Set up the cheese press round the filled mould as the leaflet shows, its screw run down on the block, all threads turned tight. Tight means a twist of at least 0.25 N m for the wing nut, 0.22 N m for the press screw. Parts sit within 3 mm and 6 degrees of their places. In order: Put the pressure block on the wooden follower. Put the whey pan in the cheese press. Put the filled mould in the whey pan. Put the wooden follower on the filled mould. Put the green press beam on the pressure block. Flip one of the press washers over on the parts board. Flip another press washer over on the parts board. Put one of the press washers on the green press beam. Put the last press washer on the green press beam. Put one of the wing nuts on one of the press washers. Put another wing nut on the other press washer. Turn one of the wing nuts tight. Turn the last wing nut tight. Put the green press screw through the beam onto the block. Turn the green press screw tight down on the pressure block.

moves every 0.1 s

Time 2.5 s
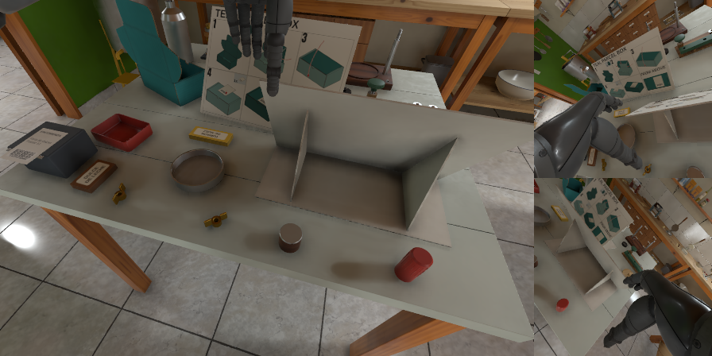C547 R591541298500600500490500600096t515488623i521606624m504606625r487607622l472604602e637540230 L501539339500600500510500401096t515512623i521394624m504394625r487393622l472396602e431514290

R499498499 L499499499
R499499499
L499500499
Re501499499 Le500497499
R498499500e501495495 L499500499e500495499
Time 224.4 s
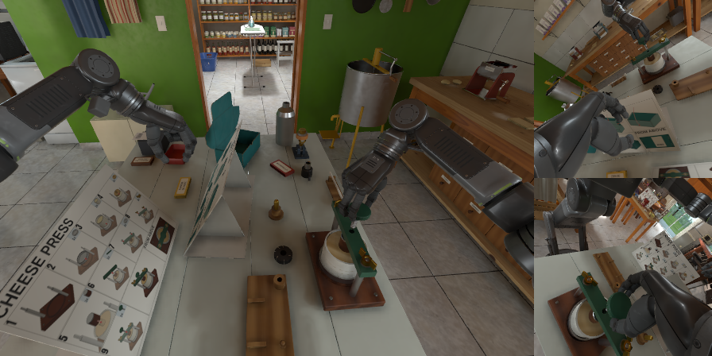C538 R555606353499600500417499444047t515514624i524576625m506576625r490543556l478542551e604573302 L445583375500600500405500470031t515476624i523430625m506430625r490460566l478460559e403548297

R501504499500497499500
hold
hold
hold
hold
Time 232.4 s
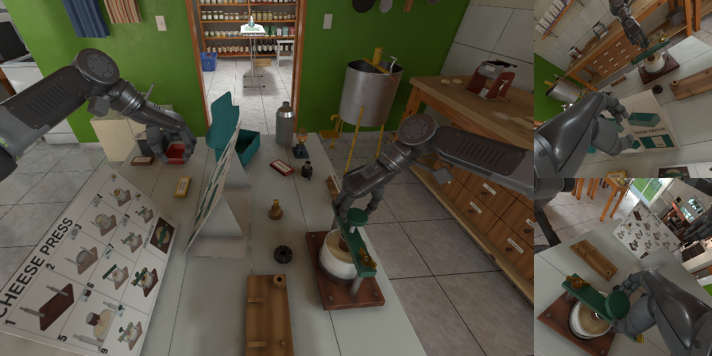C538 R554610354501600499400501491046t513516624i524579625m506576625r490540562l479540556e616555294 L445582375500600500405500470031t515476624i523430625m506430625r490460566l478460559e403548297

R499499497500554500500t505521496i499489499r500500497l500501498
R498499497501547500500m500491498r500500497l500500498e517487475
R497499497501542501500t505520496l500500498
R497499497501540501500t505519497i499491499m500493499r500501497l500501498
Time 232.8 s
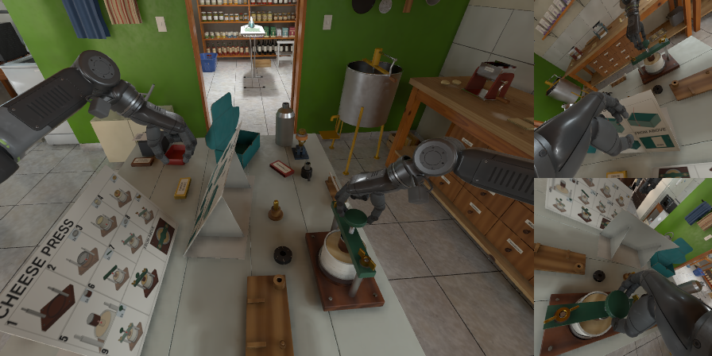C538 R555611355501600499413501549046t513516624i524578625m506575625r490540559l479540554e624552283 L445583376500600500405500470031t515476624i523430625m506430625r490460566l478460559e403548298

R497499497500539500500t505518497l500501498
R496499497500539499500t506517498i499492499m500494499e499490500
R496499498500539500500r499501499l500501499e495490506
R495499498501541500500t506516498e491492512
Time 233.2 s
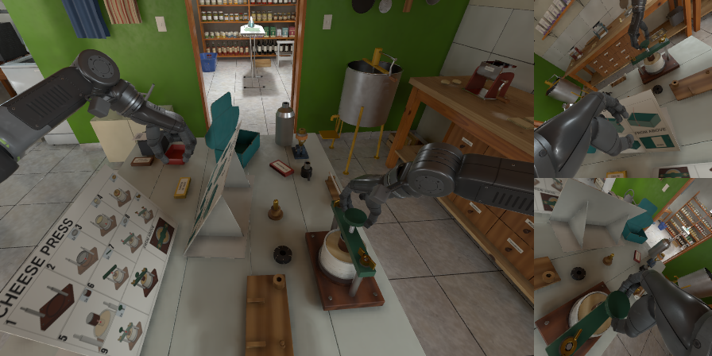C538 R555611354500600499451501587046t513515624i524578625m506575625r491541557l479541551e624548282 L444583376500600500405500470031t515476624i523430625m506430625r490460566l478460559e403548298

R495499498501545500500i499493500m500495499r499502499
R495499499501549500500t506516498
R495500499500554500500i499494499m500496499e470494536
R495500500500559499500t507515498e459491543
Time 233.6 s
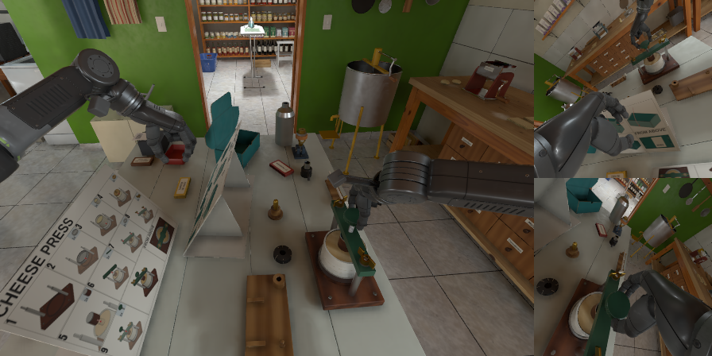C538 R555611354499600499523502597046t513515624i523577626m505575625r490543556l478542551e617546292 L444582376500600500405500470031t515476624i523430625m506430625r490460566l478460559e403548298

R495500501500563499500i500495499e453493544
R495499501501564499500t506512499i500496500m501497500e451501541
R495499502501565499500t502505500i500498500m500499500e453502535
R496499503501559499500t500499500i500501500m501500500e457502528
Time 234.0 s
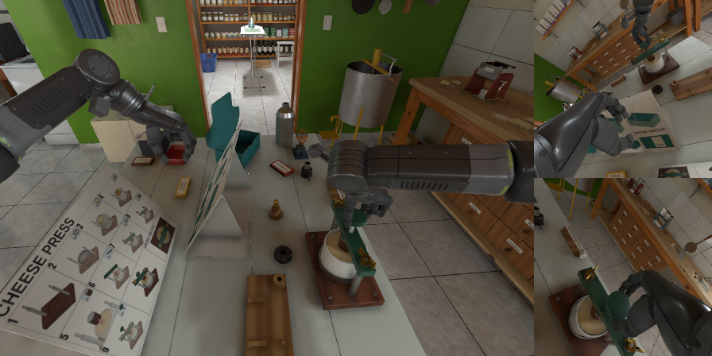C538 R555611354499600499584501554047t512515624i523578625m505576625r490543556l478542551e600545307 L445582376500600500405500470031t515476624i523430625m506430625r490460566l478460559e403548299

R497499503501520499500m500500499e483498510
R498499500500473499500t501498500i500502500m500500499
R500498497501444500500t500497500i500503500m500499500e535493476
R501498496501437501500t500497500m500500499
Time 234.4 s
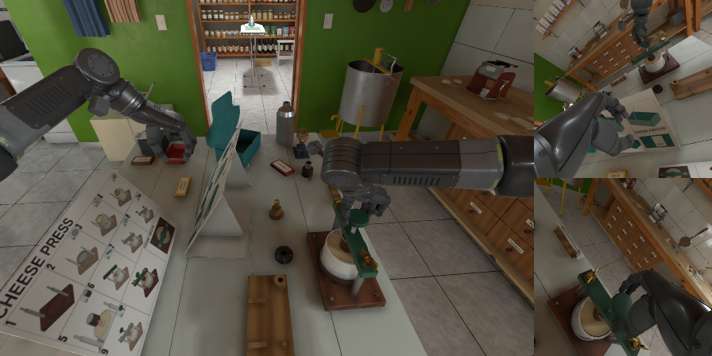C538 R554611354500600499588500548052t513513624i523579625m505580625r490543556l478542551e602543304 L445583375500600500405500470031t515476624i523430625m506430625r490460566l478460559e404548297

R500499497500436501500m500501500e544501463
R500499499500437501500
R499498501501441501500m500500501
R500499500501447501500t501500500m500501500r500499502l500499501e529507466
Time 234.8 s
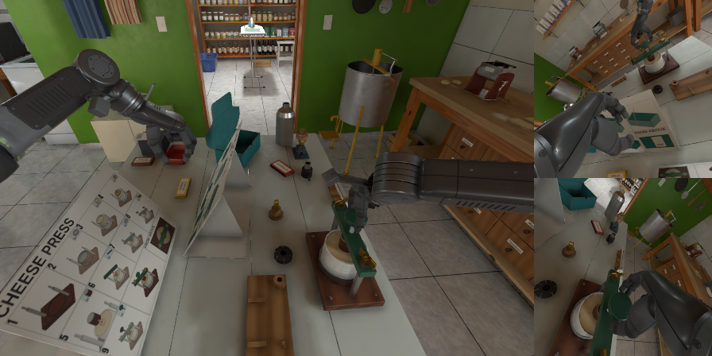C538 R554611354500600498510502599055t512511624i523582625m505580625r490543556l478542551e618546290 L445583376500600500405500470031t515476624i523430625m506430625r490460566l478460559e403548298

R500499499501452501500t502501500m501501500r500499504l500498503
R500498499501457501500l501498506
R500498500501460501500r500499506l500499504
R500498500500462501500t501501500l500500503
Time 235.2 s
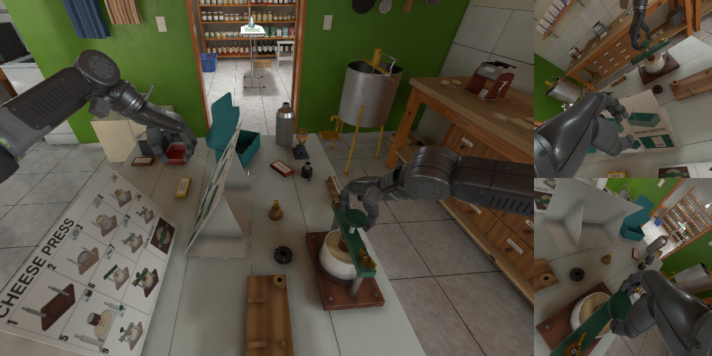C538 R554611354501600499456501590055t514511624i523582625m506581625r490542560l478540555e624547283 L445583376500600500405500470031t515476624i523430625m506430625r490460566l478460559e403548298

R500499500500463501500r500499504l500500502
R499499500501463501500r500500502
R499499500501463501500r500500502e495517510 Le501500501
R499499499500460500500l501500501
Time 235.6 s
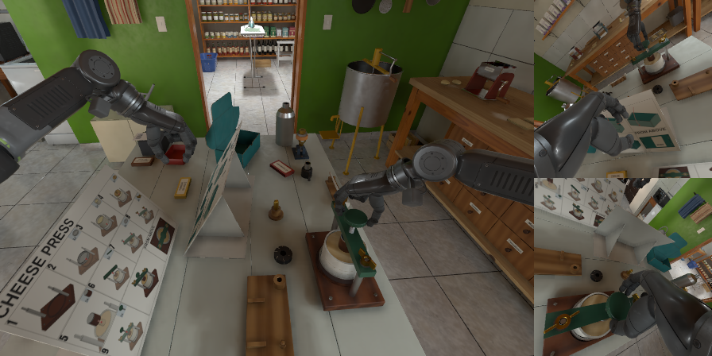C538 R554611354500600500414500551055t515511624i523582625m506581625r490541565l478540558e623551284 L445583376500600500405500470031t515476624i523430625m506430625r490460566l478460559e403548298

R500499499500454500500
R499498499500449500500
R499499499500443500500l500499501
R498499499500439500500e459506541
